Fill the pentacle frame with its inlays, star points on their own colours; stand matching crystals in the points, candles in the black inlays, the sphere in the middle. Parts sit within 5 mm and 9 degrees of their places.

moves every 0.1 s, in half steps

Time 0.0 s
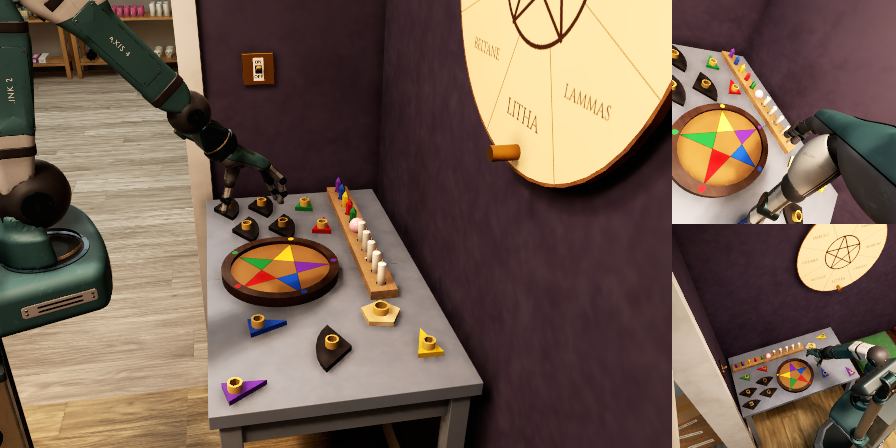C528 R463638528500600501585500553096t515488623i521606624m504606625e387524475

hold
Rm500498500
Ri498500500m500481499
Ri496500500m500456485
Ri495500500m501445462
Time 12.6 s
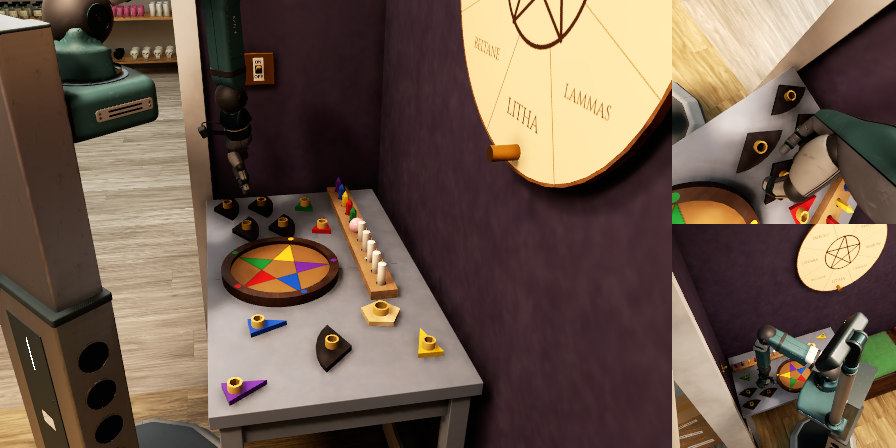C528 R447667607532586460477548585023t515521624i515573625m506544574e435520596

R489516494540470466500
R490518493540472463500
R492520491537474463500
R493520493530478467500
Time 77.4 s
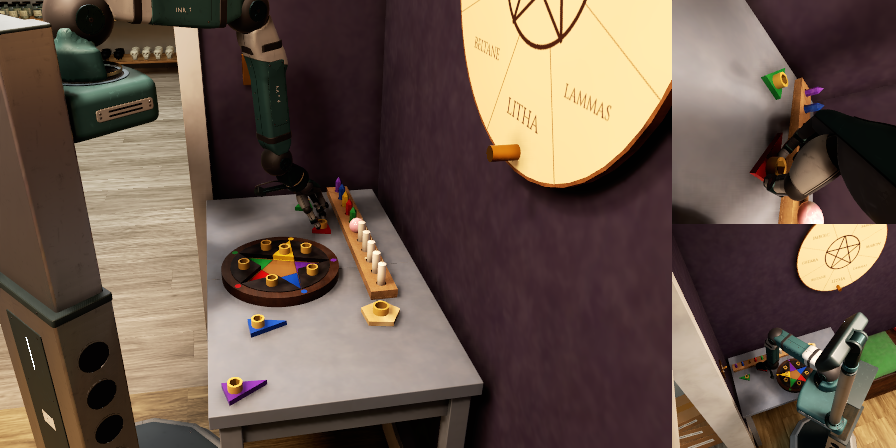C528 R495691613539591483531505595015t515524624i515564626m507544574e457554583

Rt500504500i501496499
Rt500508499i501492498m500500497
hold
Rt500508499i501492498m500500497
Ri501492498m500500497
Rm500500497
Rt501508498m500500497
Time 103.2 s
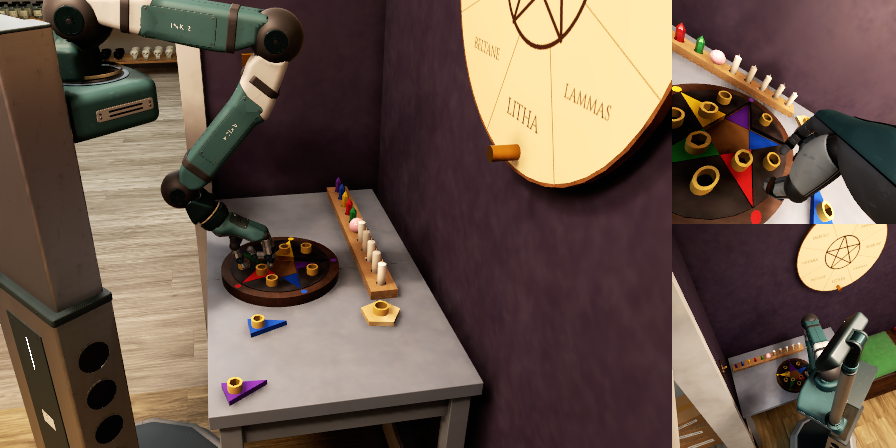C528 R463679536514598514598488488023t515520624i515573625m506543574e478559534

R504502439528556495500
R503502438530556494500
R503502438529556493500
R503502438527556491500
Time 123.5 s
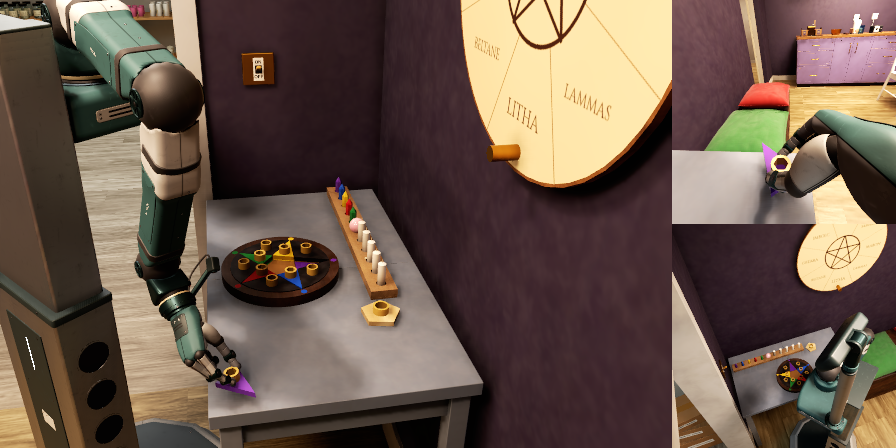C528 R461685459567574500494505400012t515528624i515565625m507545564e446565463

R521444576500478503500t500504499m500499502
R526468602500470503500i500495499m500500502
R529486614498462504500t500505499i500494499
R532494620498458504500t501506499i501493499m500501500
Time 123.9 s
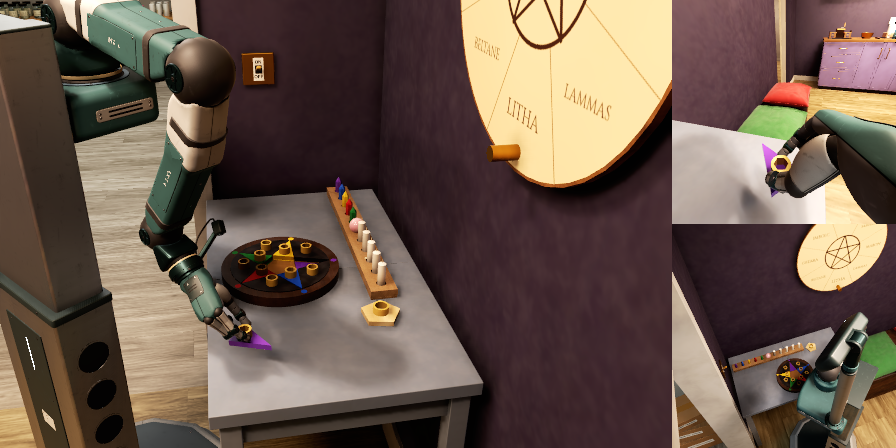C528 R466677479563577513514505401012t515528624i515565625m507544567e458560473

R532498620498458504500t500507498i501492498m500500499
R532500620500456506500t500508498m500500498
R532500620498454504500m500500497
R532500620498452504500t501508498
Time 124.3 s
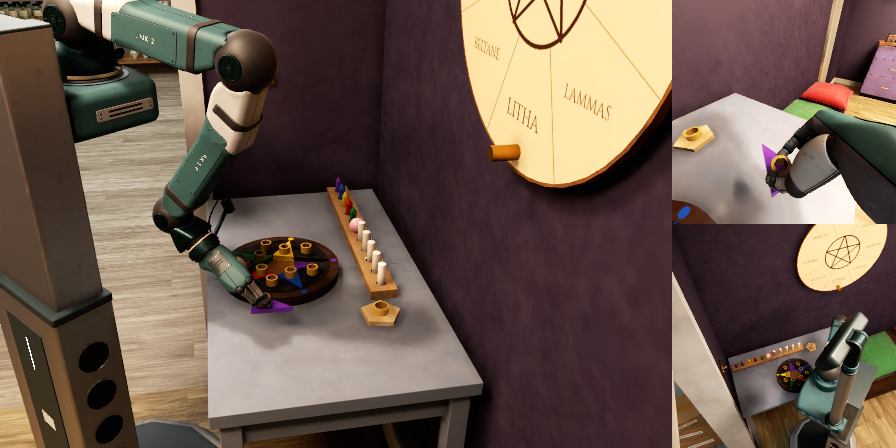C528 R472676504553579531545505411011t515528624i515564625m507544565e471560495

R532500623498452504500m500501498
R533500624498452504500
R532500623498454504500
R533498622497454503500
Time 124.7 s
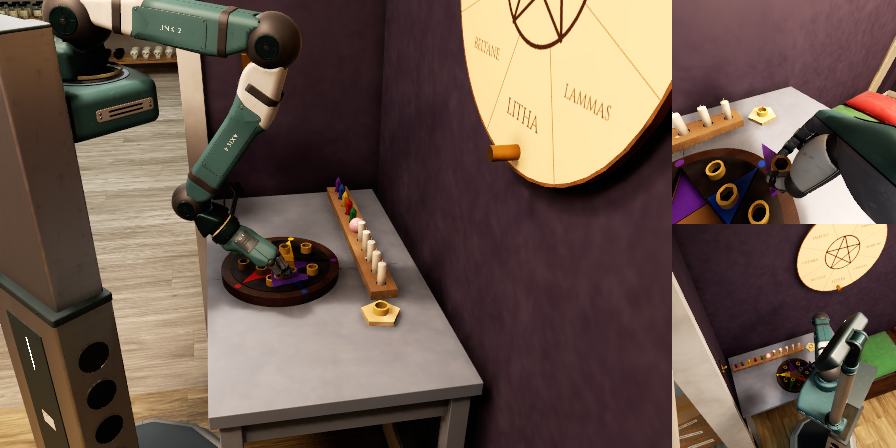C528 R478676530537581545573505431011t515529624i515565625m507545563e478557521

R532498623497456503500
R531500619499460501500
R524512597499468501500
R518522570499478501500
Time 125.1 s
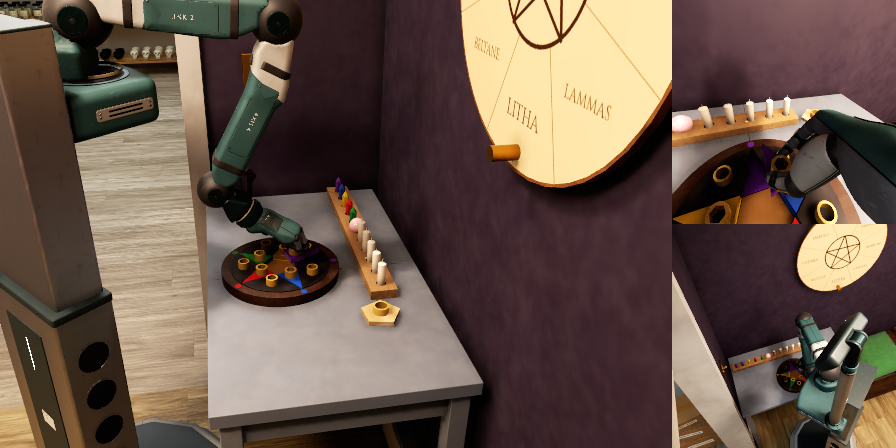C528 R483677554522583551589505454011t515529624i515565625m507545563e477552544

R508528539
R502530514500496500500
R498520504
Rt500505499i501494499m500500501
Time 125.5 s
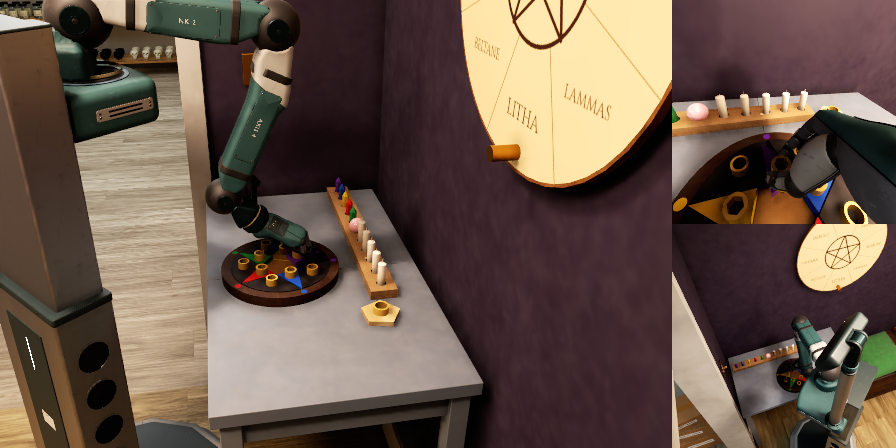C528 R484683559519583552591505459011t515529624i515565625m507545563e476557548

Rt500504499i501495499m500499502
Ri501496499m500499503
R501496499t500503500m500499503
R501480501m500500503
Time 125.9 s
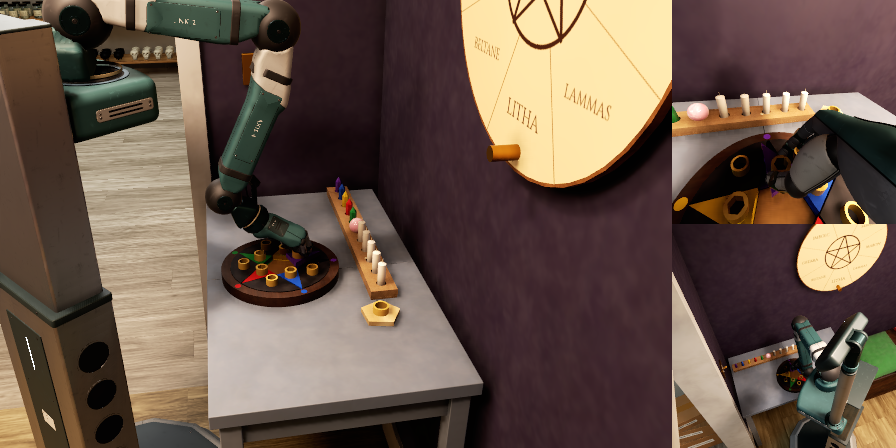C528 R484683559519583552591505459012t515528624i515565625m507544565e476557548

R502466509500498500500
R508468539501490499500
R514480574501482499500
R520492601502476496500
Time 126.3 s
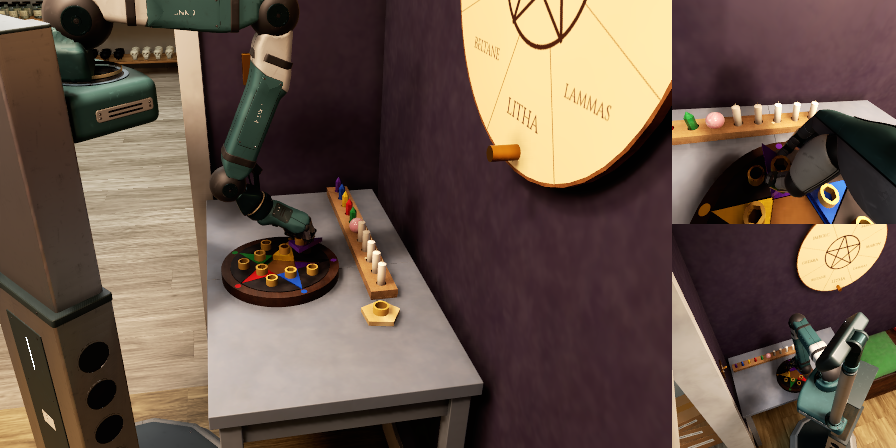C528 R485677565517583554593505464012t515528625i515565625m507544567e474550554

R522496616503474494500
R521500620503474494500t501505499
R521506617504476496500t501506498i500495499
R518526603504480496500t501507498i500494499m500500499
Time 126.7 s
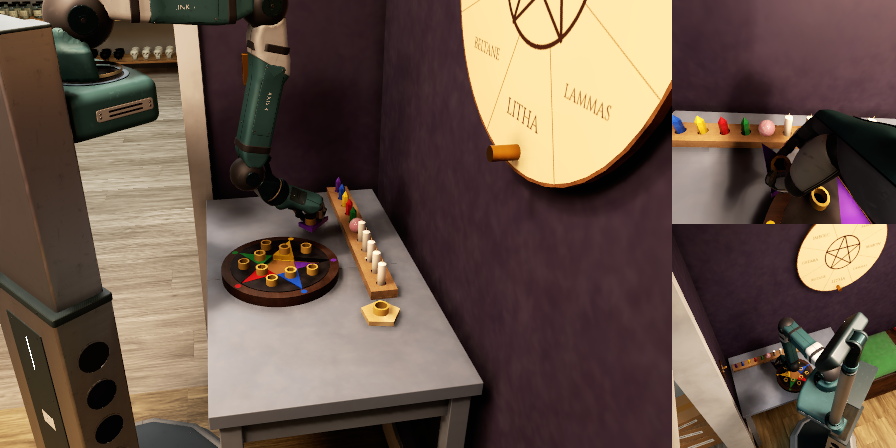C528 R490677592508581558599501484012t515528624i515565625m507544567e468549569

R514544583503486497500t501507498i501493498m500500498
R508546550501492499500t501507499i501491498m500500497
R502538520501496499500
R500530503i501492498m500501498
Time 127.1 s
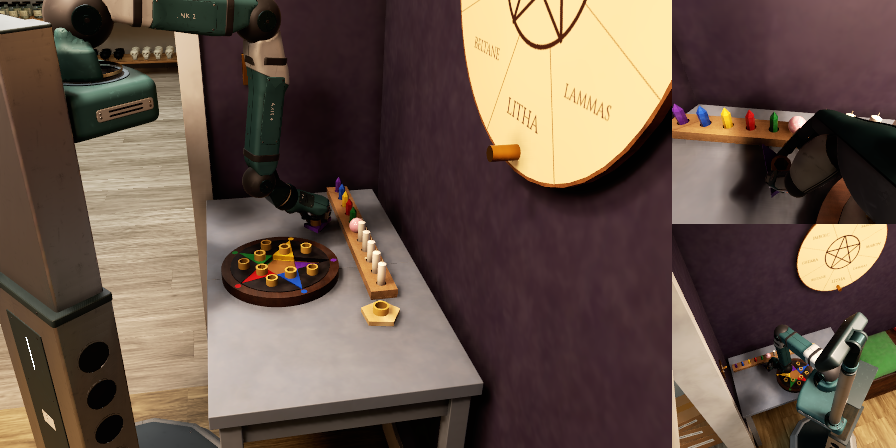C528 R492686604505580560600500492011t515528624i515564625m507544565e464558575

R499524499t501508498
R499520499t501506499i501495499
R500518500t500504499i500497499m500499502
R501512499
